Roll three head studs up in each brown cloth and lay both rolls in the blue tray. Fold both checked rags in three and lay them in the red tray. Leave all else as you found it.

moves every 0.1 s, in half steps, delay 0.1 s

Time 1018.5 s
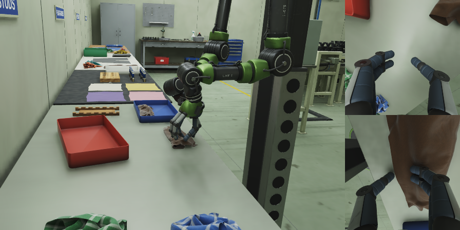C517 R519621575500600500402500479033t500474646i512524647m488524647e553530632 L509601515467594488579535550036t500527646i512475646m488474646e596531537

R496506501t500507499i500495500m500495500
R493504502t500506499i500495500m500495500
R491504501t500506499i500495500m500495500
R493504502t500505500i500496500m500496500
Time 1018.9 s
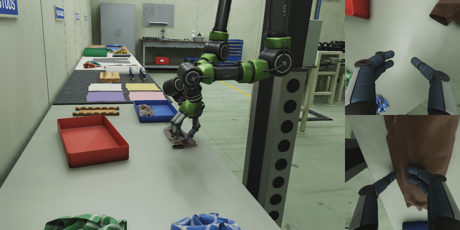C517 R518621575501600500402501479019t500481645i512517646m488517646e552530631 L509601515467594488579535550036t500527646i512475646m488474646e596531537

R494504500t500504500i500496500m500496500
R494504500t500504501i500496501m500496501
R492506499t500504501
R492506499t500505500i500496500m500496500
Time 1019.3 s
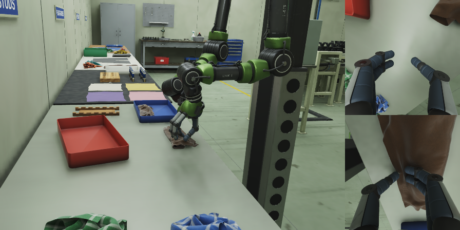C517 R517621575501600500402501479011t500485645i512513646m488513646e551530630 L509601515467594488579535550036t500527646i512475646m488474646e596531537

R491506501t500506500i500495500m500495500
R491504501t500506500i500495500m500495500
R493504502t500505500i500496500m500496500
Rt500506500i500495500m500495500
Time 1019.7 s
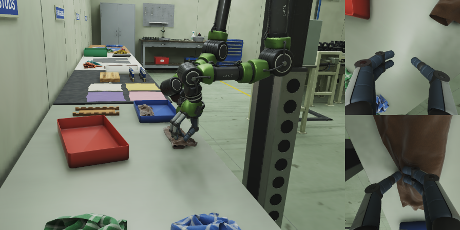C517 R516621574501600500402501479000t500490646i512507646m488507646e550530629 L509601515467594488579535550036t500527646i512475646m488474646e596531537

R499506502t500506500i500495500m500495500
R499506502i500495500m500495500
Rt500507497i500495498m500495498
R499506502t500516492i500488494m500488494
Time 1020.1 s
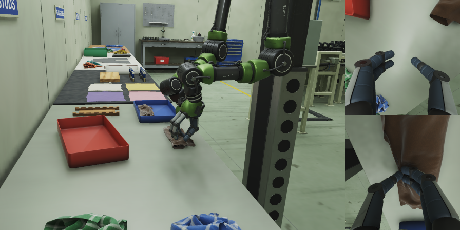C517 R515621574501600500402501479000t500492647i512505648m488505648e550530629 L509601515467594488579535550036t500527646i512475646m488474646e596531537

Rt500524487i500482491m500482491
Rt500525485i500481490m500481490
R501504503
Ri500481490
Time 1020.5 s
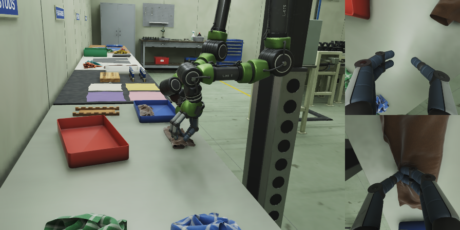C517 R515621574501600500402501479000t500494646i512504647m488503647e550530629 L509601515467594488579535550036t500527646i512475646m488474646e596531537

Rt500524486
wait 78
R502496501499500502500
R501492503
R501482503498498506500
R501472503499498508500
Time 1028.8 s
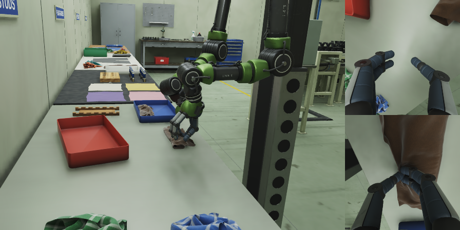C517 R515621574500600500402500479000t500494646i512504647m488503647e550530629 L509601515467594488579535550036t500527646i512475646m488474646e596531537

R499464502499498510500
R496460499498500512500
R488454498497500516500
R478452495496500518500
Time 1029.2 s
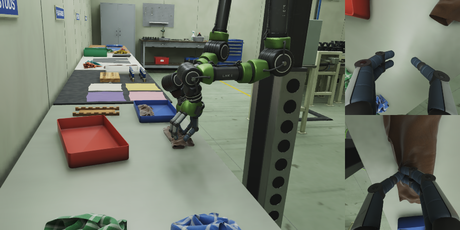C517 R514615574494600499403494478000t500494646i512504647m488503647e554531633 L509601515467594488579535550036t500527646i512475646m488474646e596531537

R466450493496500520500
R459452491495500522500
R454460491496500520500
R451466490496500518500
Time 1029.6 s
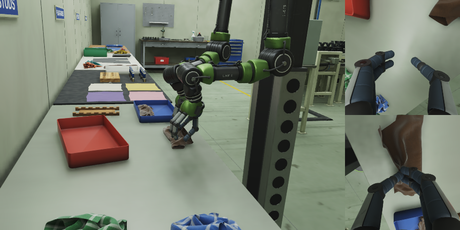C517 R509608573484599497404484478000t500494646i512504647m488503647e556531635 L509601515467594488579535550036t500527646i512475646m488474646e596531537

R447474489498500514500
R443480488497500509500
R441486487497500508500
R441492489
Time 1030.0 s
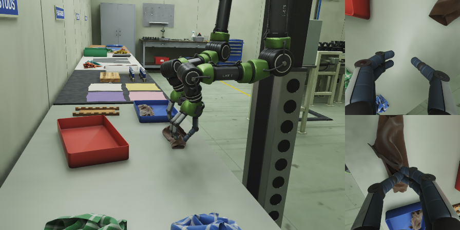C517 R501604571478597495405477479000t500494646i512504647m488503647e554531634 L509601515467594488579535550036t500527646i512475646m488474646e596531537

R439498488499500502500
R441506489501500498500
R441516487502500494500
R443522488503500492500
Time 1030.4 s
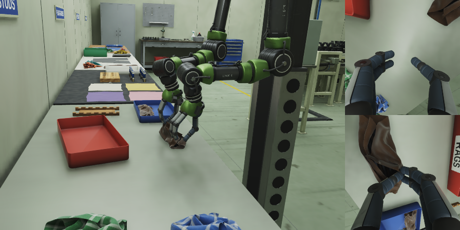C517 R492603569476597495405476479000t500494646i512504647m488503647e548530629 L509601515467594488579535550036t500527646i512475646m488474646e596531537

R447526489503500491500
R453528491501500490500
R458528493501500490500
R462528494501500490500
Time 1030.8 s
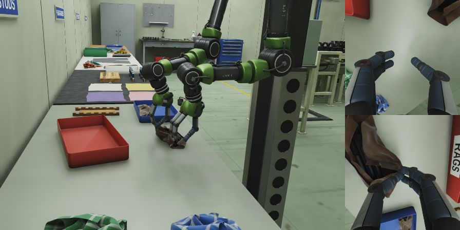C517 R483607567481598496404481478000t500494646i512504647m488503647e539526621 L509601515467594488579535550036t500527646i512475646m488474646e596531537

R466528493503500491500
R470528494503500491500
R477526494503500492500
R484520497500500494500
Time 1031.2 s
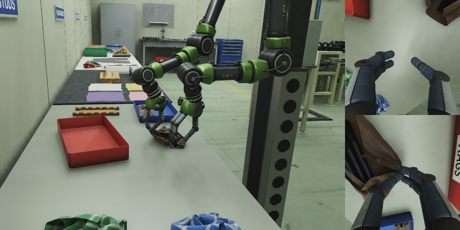C517 R477613566487599497403487478000t500494646i512504647m488503647e527520614 L509601515467594488579535550036t500527646i512475646m488474646e596531537

R492512499
R497506501
hold
hold
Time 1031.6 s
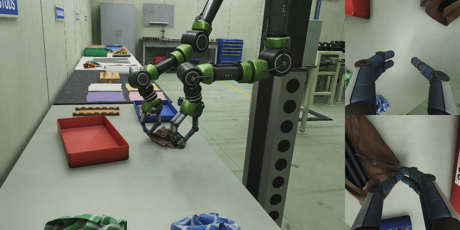C517 R475615566490599497403489478000t500494646i512504647m488503647e524519612 L509601515467594488579535550036t500527646i512475646m488474646e596531537

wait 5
R502498501
hold
hold
hold
hold
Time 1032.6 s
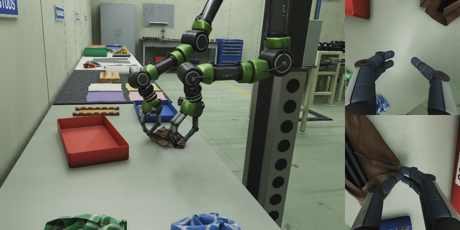C517 R475615565490599497403489478000t500494646i512504647m488503647e524518612 L509601515467594488579535550036t500527646i512475646m488474646e596531537

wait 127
R496508501501500498500
R492516499501500496500
R486522498502500494500
R488522498503500492500
R492514499
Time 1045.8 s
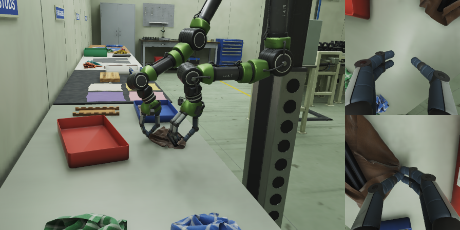C517 R474617565491600498403491478000t500494646i512504647m488503647e520515609 L509601515467594488579535550036t500527646i512475646m488474646e596531537

hold
R501500503
hold
hold
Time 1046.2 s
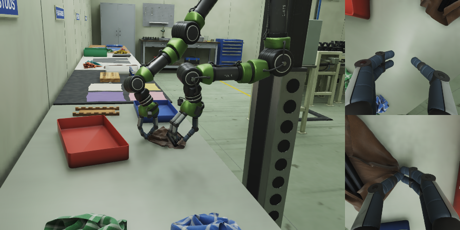C517 R473619565494600499403494478000t500494646i512504647m488503647e513509604 L509601515467594488579535550036t500527646i512475646m488474646e596531537

hold
hold
hold
hold
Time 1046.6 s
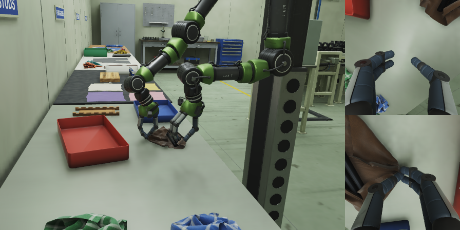C517 R473619565494600499403494478000t500494646i512504647m488503647e513509604 L509601515467594488579535550036t500527646i512475646m488474646e596531537

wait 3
R501496503t500514491i500490494m500491494
Rt500496498i500506499m500507499
Rt500484500i500515500m500518501
R501494503t500483501i500519501m500516501
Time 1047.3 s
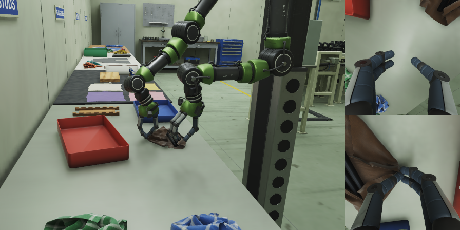C517 R473619565494600499403494478000t500494645i512505646m488504646e513509604 L509601515467594488579535550036t500527646i512475646m488474646e596531537

Rt500485501m500515501
Rt500494500
R504496501i500502500m500504500
R502494501
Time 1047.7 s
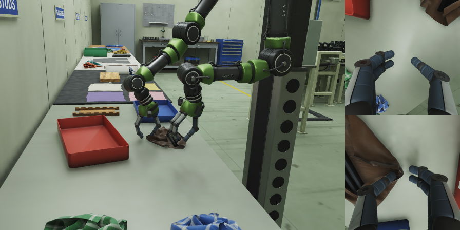C517 R473619565494600499403494478029t500476645i512523647m488522647e514510604 L509601515467594488579535550036t500527646i512475646m488474646e596531537

hold
hold
hold
hold
hold
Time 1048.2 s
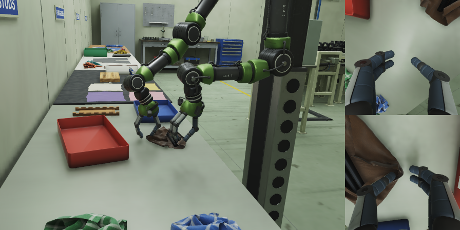C517 R473618565494600499403494478030t500476645i512523647m488523647e514510605 L509601515467594488579535550036t500527646i512475646m488474646e596531537

hold
R503496503
hold
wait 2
R503498503
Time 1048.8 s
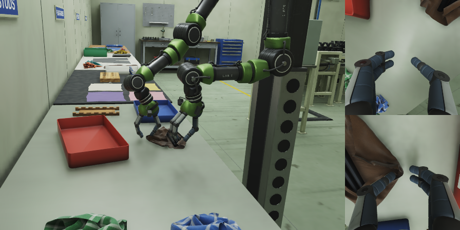C517 R473618565494600499403493478030t500476645i512523647m488523647e515511605 L509601515467594488579535550036t500527646i512475646m488474646e596531537

hold
hold
R502490501499500504500
R503480503499502508500
R507468504497502516500
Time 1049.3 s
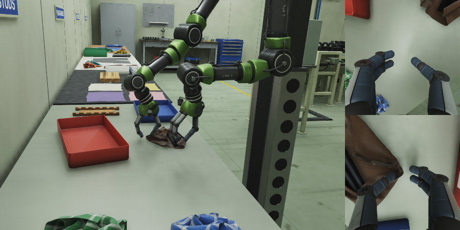C517 R473617565492600499403492478030t500476645i512523647m488523647e517513607 L509601515467594488579535550036t500527646i512475646m488474646e596531537

R508458507496504520500
R511458512497514516500
R511462516498526512500
R513470525498536506500
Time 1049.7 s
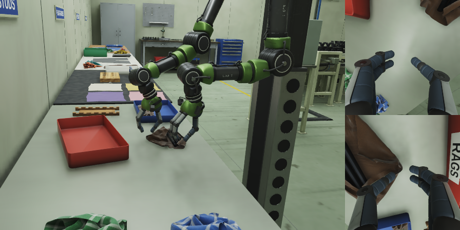C517 R474611566484599498403483484030t500476645i512523647m488523647e528521615 L509601515467594488579535550036t500527646i512475646m488474646e596531537

R515474532499544502500
R517476539500546500500
R519478544500548500500
R520482547500548500500
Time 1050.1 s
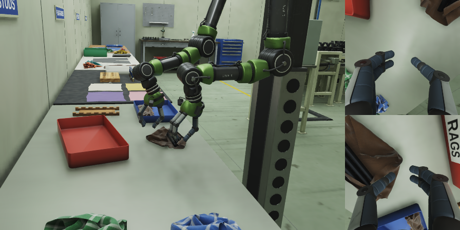C517 R476607571483598502402483508030t500476645i512523647m488523647e535525622 L509601515467594488579535550036t500527646i512475646m488474646e596531537

R520486549500548500500
R521490545500548500500
R520492542500548500500
R519496538498548499500
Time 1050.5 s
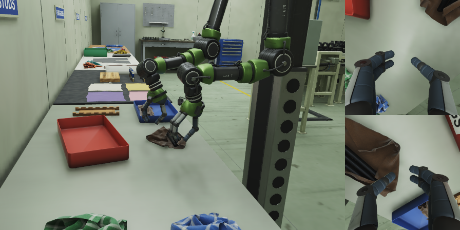C517 R478606578483598506406482530030t500476645i512523647m488523647e540528627 L509601515467594488579535550036t500527646i512475646m488474646e596531537

R518496535498548499500
R519498532498548499500
R519498532498548499500
R522500530499548497500
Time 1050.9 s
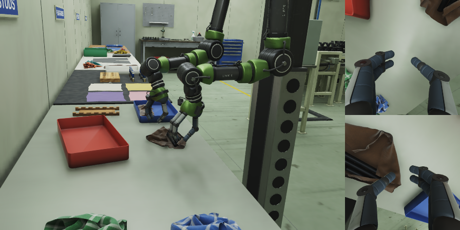C517 R481605584486599509419483556030t500476645i512523647m488523647e547530633 L509601515467594488579535550036t500527646i512475646m488474646e596531537

R520500530499548497500
R520500528497548497500
R519498525498546499500
R518498523498540499500
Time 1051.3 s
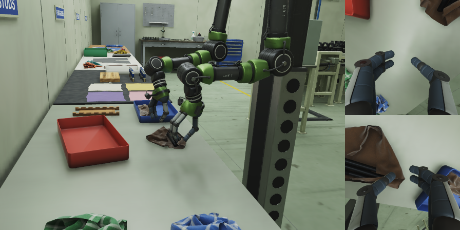C517 R484605588490599511435485575030t500476645i512523647m488523647e552531636 L509601515467594488579535550036t500527646i512475646m488474646e596531537

R513498517498532499500
R511500512498520499500
hold
R503500503
